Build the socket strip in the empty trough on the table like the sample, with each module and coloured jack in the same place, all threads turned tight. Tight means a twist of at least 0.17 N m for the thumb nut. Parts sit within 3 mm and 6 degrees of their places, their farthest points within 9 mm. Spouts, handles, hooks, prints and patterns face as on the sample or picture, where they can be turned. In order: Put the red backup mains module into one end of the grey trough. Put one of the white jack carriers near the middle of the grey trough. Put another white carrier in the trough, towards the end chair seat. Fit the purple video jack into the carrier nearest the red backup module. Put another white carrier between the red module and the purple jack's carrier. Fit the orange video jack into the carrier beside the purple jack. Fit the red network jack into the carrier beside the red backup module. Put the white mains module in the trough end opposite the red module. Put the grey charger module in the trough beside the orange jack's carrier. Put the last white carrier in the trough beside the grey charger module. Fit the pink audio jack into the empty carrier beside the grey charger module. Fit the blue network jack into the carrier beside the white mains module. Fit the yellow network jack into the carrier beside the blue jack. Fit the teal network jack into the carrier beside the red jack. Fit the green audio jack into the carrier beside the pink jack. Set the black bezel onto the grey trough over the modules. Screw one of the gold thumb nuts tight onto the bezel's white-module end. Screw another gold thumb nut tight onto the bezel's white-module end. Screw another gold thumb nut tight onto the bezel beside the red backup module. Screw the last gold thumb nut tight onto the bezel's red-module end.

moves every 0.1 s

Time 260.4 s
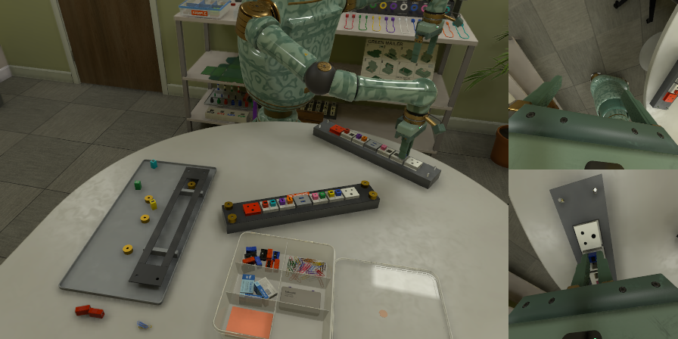C537 R619678506500600500430500428014e546617514 L654635602500600500428500430110e661592673

R499501500500500500510
R499501500500500500508
hold
hold
R498495501
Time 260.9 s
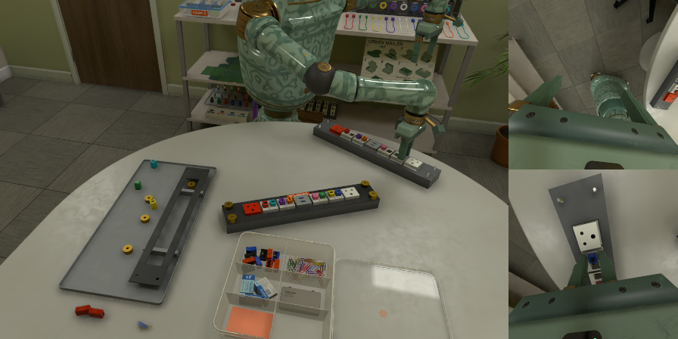C537 R618679506500600500430500428022e546617514 L654635602500600500428500430110e661592673

R495487500
R483483496500499500500
R464485490500497500503
R449491486500495500500
R441496485500492501500
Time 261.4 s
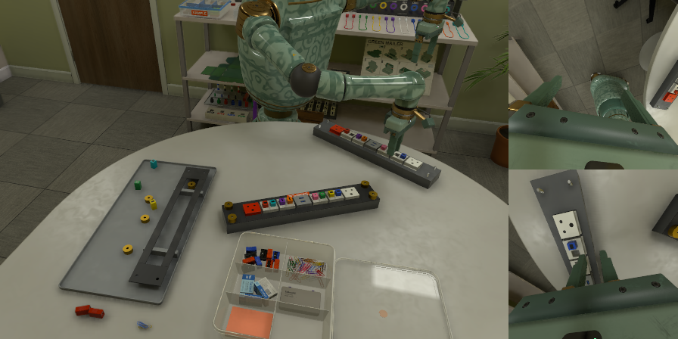C537 R605672502501600499433500426025e532615503 L654635602500600500428500430110e660592673

R438499485501489501500
R438499485501487501500
R438500485501487501500
R438500484501486501500e440496493
R438500484500486501500
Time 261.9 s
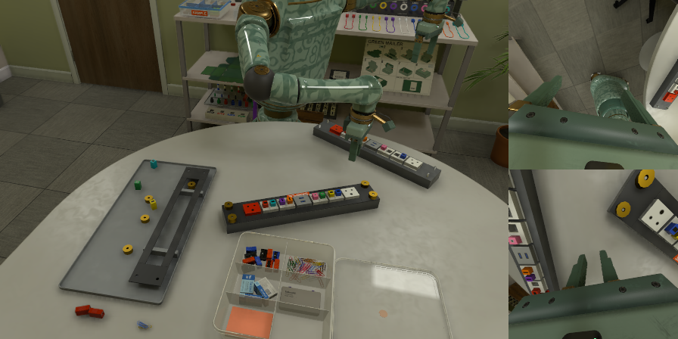C537 R573672494501600500452500412025e500613495 L654635602500600500428500430110e660592673

R438500485500486501500
R438499485501486501500
R438499484501486501500
R439500484500486501500
R439500485500486500500
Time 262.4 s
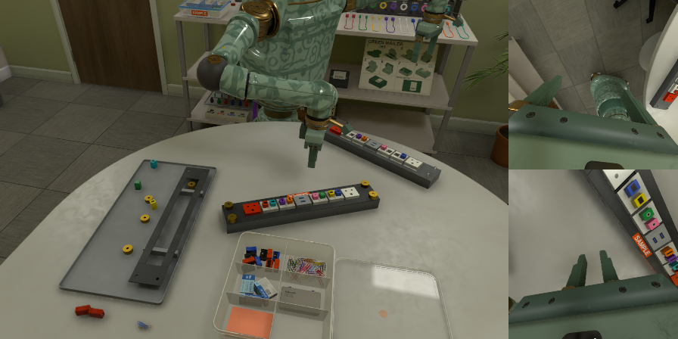C537 R540672485500600499476499403025e469606499 L654635602500600500428500430110e661592673

R439499485501486500500
R439499485501486501500
R440500484500486501500
R440499484500486500500
R440499485500486500500
